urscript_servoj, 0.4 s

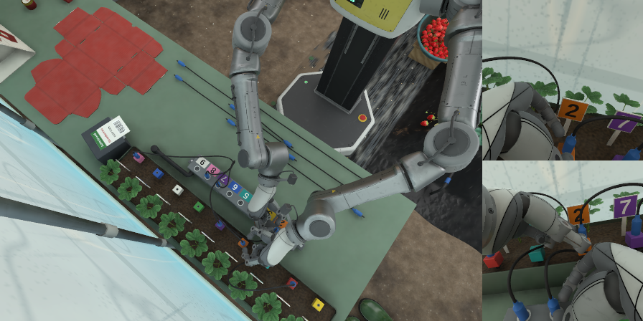R joints 81 10 -89 41 -120 24 -78, 805 179 873, 15 68 -72, 97 -25 -5, 5, tips 17 36 122, 20 63 123, 7 49 68, -11 47 60. L joints 73 41 -93 63 42 -12 120, 898 144 921, 24 -70 -68, -94 -35 3, 11, tips 17 -31 122, 18 -71 123, 7 -47 79, -11 -44 71. Torso joints 721. Base. Camera 932 191 1817, -23 -23 -95, -63 78 -3
servoj([1.4217, 0.1830, -1.5569, 0.7177, -2.0872, 0.4132, -1.3527]) # right
rq_move(244) # right
set_thumb([0.017, 0.036, 0.122]) # right
set_index([0.020, 0.063, 0.123]) # right
set_middle([0.007, 0.049, 0.068]) # right
set_ring([-0.011, 0.047, 0.060]) # right
servoj([1.2713, 0.7167, -1.6276, 1.1063, 0.7417, -0.2112, 2.1006]) # left
rq_move(227) # left
set_thumb([0.017, -0.031, 0.122]) # left
set_index([0.018, -0.071, 0.123]) # left
set_middle([0.007, -0.047, 0.079]) # left
set_ring([-0.011, -0.044, 0.071]) # left
set_torso([0.721])
set_base([0.000, 0.000, 0.0000])

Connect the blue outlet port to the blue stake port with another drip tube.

servoj([1.6073, 0.4101, -1.6557, 1.1975, -2.1144, 0.7579, -1.2844]) # right
rq_move(230) # right
set_thumb([0.016, 0.033, 0.122]) # right
set_index([0.019, 0.069, 0.123]) # right
set_middle([0.007, 0.049, 0.075]) # right
set_ring([-0.011, 0.044, 0.069]) # right
servoj([1.4187, 0.9437, -1.7964, 1.5063, 0.7021, -0.4562, 2.0592]) # left
set_thumb([0.017, -0.031, 0.123]) # left
set_index([0.018, -0.070, 0.124]) # left
set_middle([0.007, -0.047, 0.080]) # left
set_torso([0.722])
set_base([0.000, 0.000, 0.0001])
